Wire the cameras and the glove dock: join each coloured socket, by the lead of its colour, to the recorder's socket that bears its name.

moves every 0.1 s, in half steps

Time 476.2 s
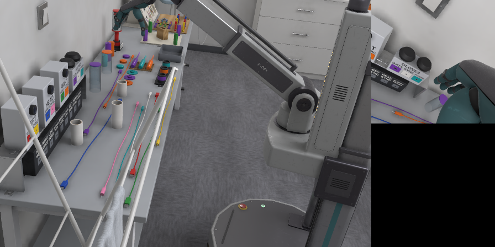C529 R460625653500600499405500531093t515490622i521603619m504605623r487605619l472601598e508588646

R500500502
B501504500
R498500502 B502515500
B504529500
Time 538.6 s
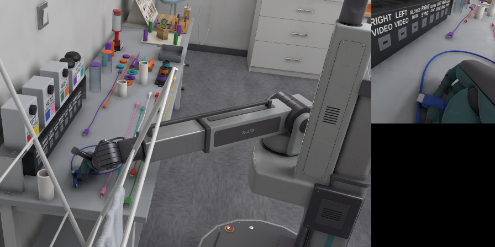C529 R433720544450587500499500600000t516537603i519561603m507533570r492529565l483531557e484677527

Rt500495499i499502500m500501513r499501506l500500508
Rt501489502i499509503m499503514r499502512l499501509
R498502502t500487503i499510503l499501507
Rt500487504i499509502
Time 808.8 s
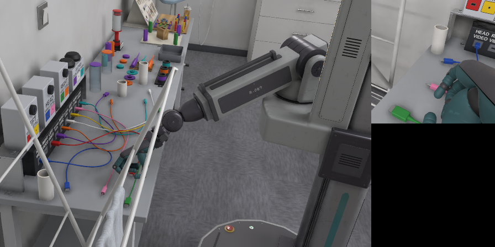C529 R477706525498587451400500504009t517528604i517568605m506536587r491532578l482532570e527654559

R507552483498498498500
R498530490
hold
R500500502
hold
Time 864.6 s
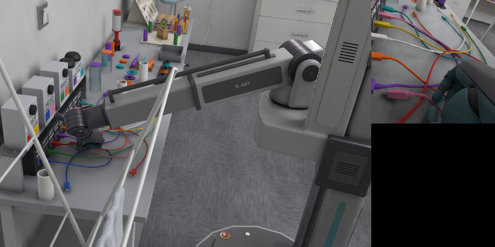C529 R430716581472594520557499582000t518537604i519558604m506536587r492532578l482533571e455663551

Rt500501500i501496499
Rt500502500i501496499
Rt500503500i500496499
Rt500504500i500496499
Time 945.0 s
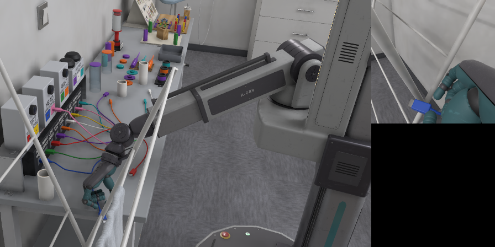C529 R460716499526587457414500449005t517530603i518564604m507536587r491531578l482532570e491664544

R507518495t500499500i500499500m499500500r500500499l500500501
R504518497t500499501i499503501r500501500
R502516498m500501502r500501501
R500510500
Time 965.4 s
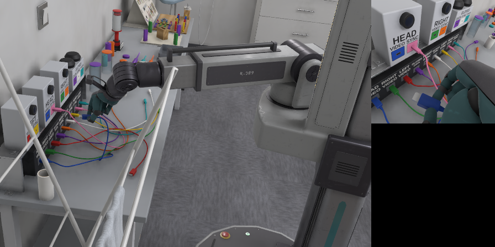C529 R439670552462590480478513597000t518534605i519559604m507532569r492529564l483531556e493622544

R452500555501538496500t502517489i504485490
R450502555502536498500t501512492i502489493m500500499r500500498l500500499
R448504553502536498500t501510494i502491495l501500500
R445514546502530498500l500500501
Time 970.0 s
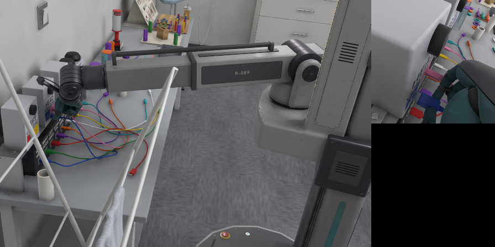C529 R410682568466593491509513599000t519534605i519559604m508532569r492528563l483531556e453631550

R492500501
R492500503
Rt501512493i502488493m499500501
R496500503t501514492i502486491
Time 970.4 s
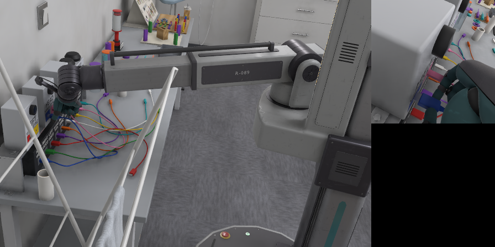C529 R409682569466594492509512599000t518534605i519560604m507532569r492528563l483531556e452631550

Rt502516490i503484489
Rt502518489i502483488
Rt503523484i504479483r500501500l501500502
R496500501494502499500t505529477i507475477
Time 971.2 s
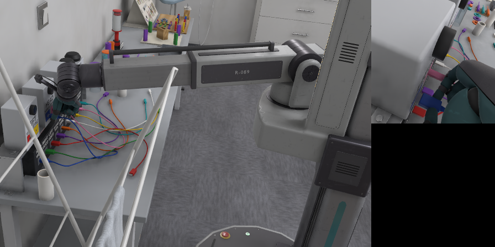C529 R409682568465593488511517598000t517535605i519559603m507532570r492529564l483531557e451630551

hold
hold
R488502500
R484502501
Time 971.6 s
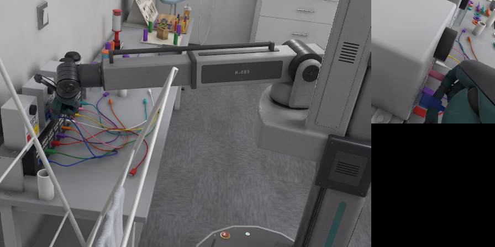C529 R408682568465593488512517598000t517536605i519559603m507532570r492529564l483531557e450630551

R482502501
R480502501
hold
R488502500
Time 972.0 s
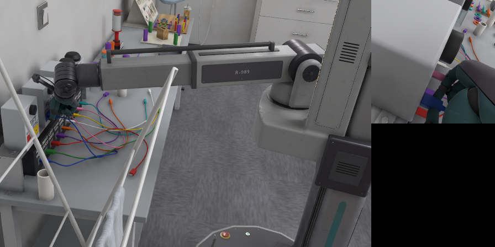C529 R407682568465593488512517598000t516536604i519560603m507532570r492529564l483531557e449630551

hold
hold
R486502500
R484502501
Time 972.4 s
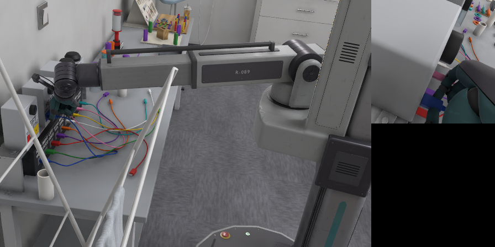C529 R407682568465593488512517598000t516536604i519560603m507532570r492529564l483531557e449630551

hold
hold
R492502501t505523483i505478483
R496502501t502509495i502491495r500500499l501500500
R500502502t500499500i500501500r500499500l501500500
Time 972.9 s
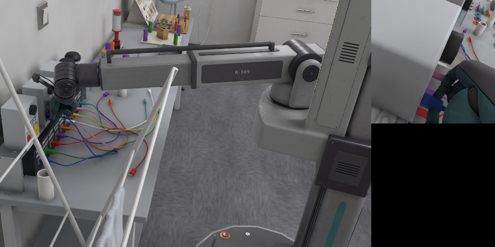C529 R407682568465593488512517598000t515536604i519560603m507532570r492529564l483531557e449630551

R500502502r499500500l500500501
R500502502t500499499i500501500r500501500l500500501
Rt500499499r500501500
Rt500497500i500502500
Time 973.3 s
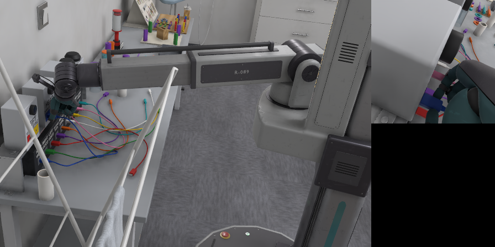C529 R407682568465593488511517598000t516534604i519562603m507532570r493529565l483531557e449630551

Rt500493499i499506501m500501505r500500503l500500503
Rt501492500i498507502m500502509r499500503l500499506
Rt502496500i498507502m500502509r499499507l500501508
Ri498505502m500502507r499499506l500501505
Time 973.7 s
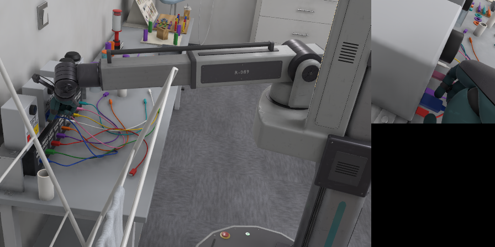C529 R407682568465593488511517598010t517527604i517568605m507534579r492529571l482531563e449630551

R503496504t501501500i499504501m500503505r500500505l500501503
R513482506m500501503r500501503l500500505
R526468508m500501503r500501502l500500505
R537458512500502500500i500497500r499502503l500501505
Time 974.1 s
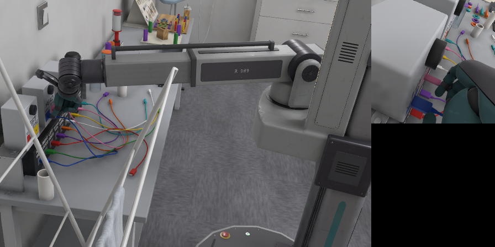C529 R411677569465593488511517598012t517527604i517572606m507536583r492530576l482531568e452627551

R544456523500506500500i500496500m500501503r500501502l500501502
R550468546502514500500r500501501l500501502
R556484570504522499500
R557494584504528499500m500500502
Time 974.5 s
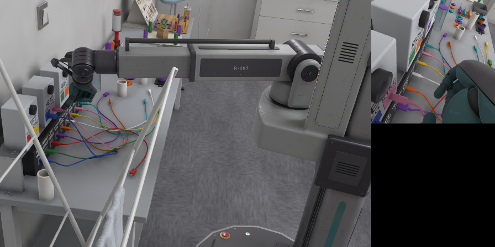C529 R421672578464593493521516597010t517527604i517568606m507536585r492531578l482532570e461621557

R557498588506530499500
R558500590506530499500
R558502590506530499500
R556502592506530499500
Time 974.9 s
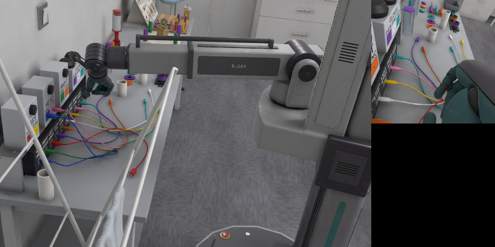C529 R435672599464593505543512589010t517528604i517568606m507536587r492531578l482532570e468622570

R556502590506530499500
R558502590506532499500
R558502590508532497500
R556500590508530497500
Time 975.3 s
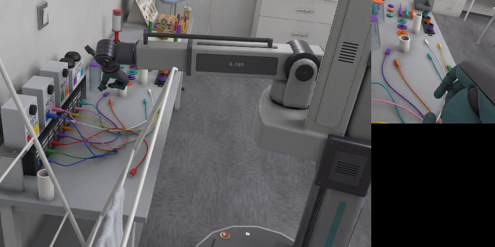C529 R447672618467593517562508578010t517528604i517568606m507536587r492531578l482532570e473623583

R556500590506530499500
R556502590506530499500
R556502590506530499500
R556502590506530499500
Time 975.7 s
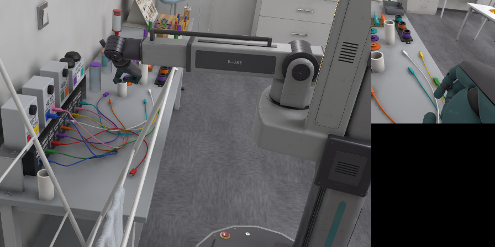C529 R458672635472592526576505565010t517528604i517568606m507536587r492531578l482532570e478624598

R556502590506530499500
R555502588506530499500
R555500588506530499500
R556500590508530499500
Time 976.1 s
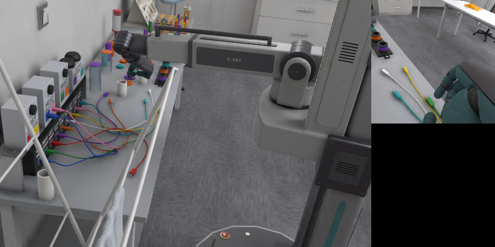C529 R472672657479591536590503544010t517528604i517568606m507536587r492531578l482532570e482625614

R556502590508530499500
R554502590506530499500
R554502590506530499500
R556502590506530499500
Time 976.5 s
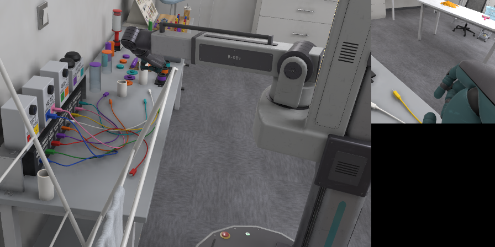C529 R484672676489589543597501523010t517528604i517568606m507536587r492531578l482532570e486627632

R555502588506530499500
R553504588506530499500
R551512587506530499500
R543530578506526499500
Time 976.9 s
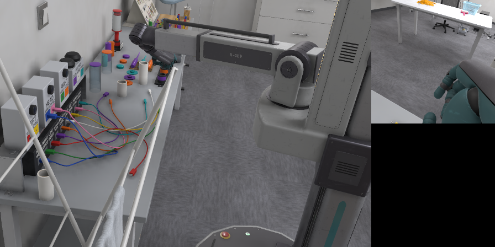C529 R496674695499588548600500501010t517528604i517568606m507536587r492531578l482532570e489629651

R531550566506522499500
R515570542504514499500
R501582520502506500500
R493588507
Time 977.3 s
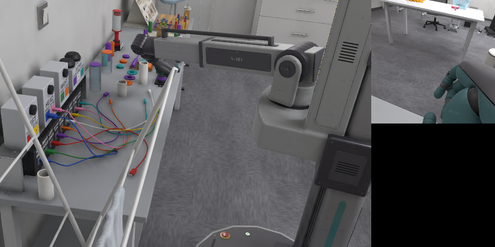C529 R499690703504586550600500493010t517528604i517568606m507536587r492531578l482532570e490642662

R488588502
R488588500
R488582500
R490568502
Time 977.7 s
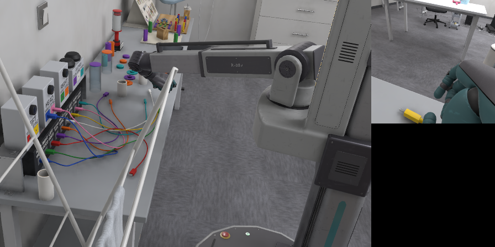C529 R497706703504586550600500493010t517528604i517568606m507536587r492531578l482532570e487658662

R494550501
R496526501
hold
hold
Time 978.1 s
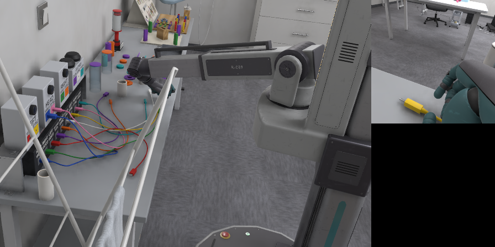C529 R496713703503586550600500493010t517528604i517568606m507536587r492531578l482532570e486664663

hold
hold
R502506512500502500500t500502500i500497499
R502514524t500502499
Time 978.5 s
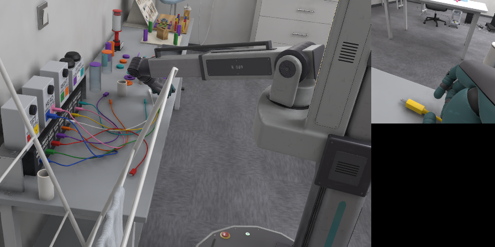C529 R497714705504586550600500492008t517528604i518567605m507536587r492531578l482532570e486664664

R503518530498502500500t501508497i502491496m500499497r500499497l501500498
R502518526498502500500t500501500i500499500m499500500r500501500l500501501
R501518516500502500500t501504499i501495498m500500499r500500498l501500500
R501518508t500497502i499504502m500501502r500501501l500501502
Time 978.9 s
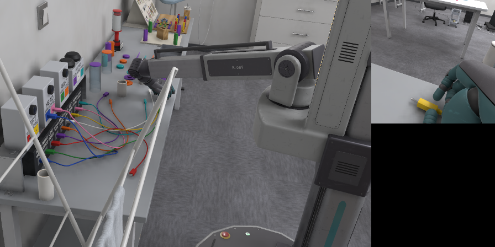C529 R497718709504587550600500491001t518533603i519562604m506536586r492531577l482532569e486667669

R501518506t500498501l500500501
R501516504
R500510502i500501500
hold
hold
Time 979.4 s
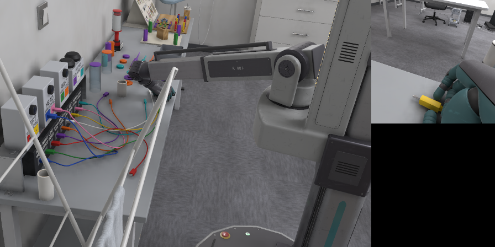C529 R498720710504587550600500491006t518530604i518565604m507537587r492532578l482532570e486670670

Rt499504500i500497500
Rt499505500i500496500
hold
Ri501496499
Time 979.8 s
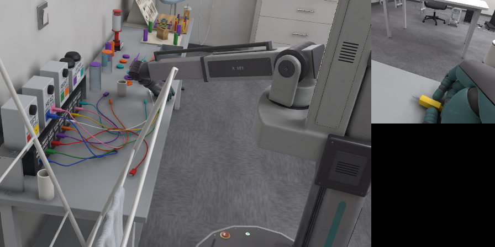C529 R498720710504587550600500491000t518534604i518561604m507537587r492532578l482532570e486670670

Rt500502500i501496499
Ri501496499
Rt500501499m500499499r500499499
Rt500507496i501492495m500498496r500499496l501500497
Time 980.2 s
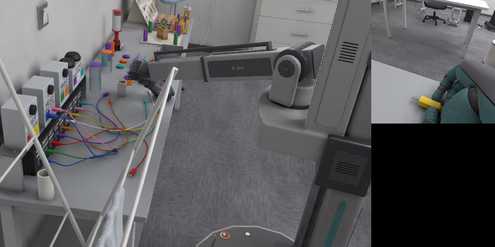C529 R498720710504587550600500491000t518535603i519558604m507536587r492531578l482532570e486670670

Rt501513492i502487491l502499496
Rt501510495i502491494m500498496r500499496
Rt500507496i501494496m500498496r500499496l502499496
Rt500505497i499496498m500498496r500499496l501499496
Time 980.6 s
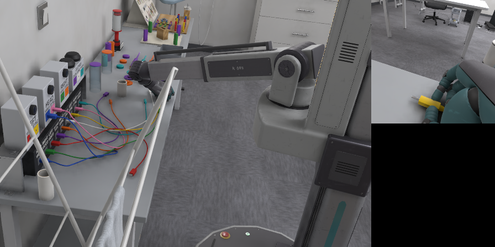C529 R498720710504587550600500491000t518537603i520558603m507534581r492530573l483531565e486670670

Rt500507496i500494497m500499496r500499496l501499496
Rt500503497i501495498m500499496r500499496l501499496
Rt500505496i501493496m500499496r500499496l501500497
R498496500t501508495i502491495m500499496r500499496
R498486500t500503497i501495497m500499496r500499496l500500498
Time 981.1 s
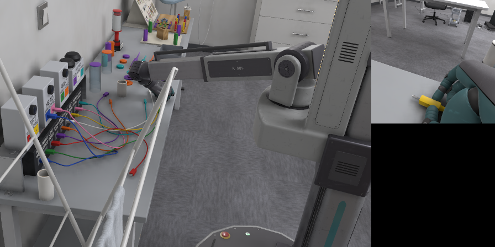C529 R497720710504587550600500491000t518537603i519558603m507532576r492529569l484530560e486670670

R500478500m500499496r500499496l500500498
R500478502m500500497r500500496
R500482502m500500497l500501499
hold
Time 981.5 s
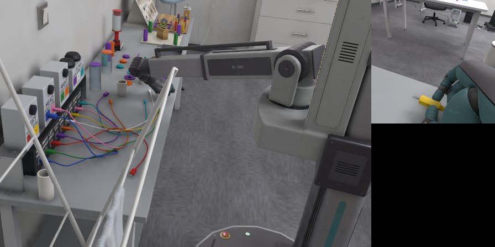C529 R498716710504587550600500491000t518537603i519559603m507532572r492528565l483530557e486666670

R498498500
Rm500501499r499500498
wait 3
R500500500
hold
hold
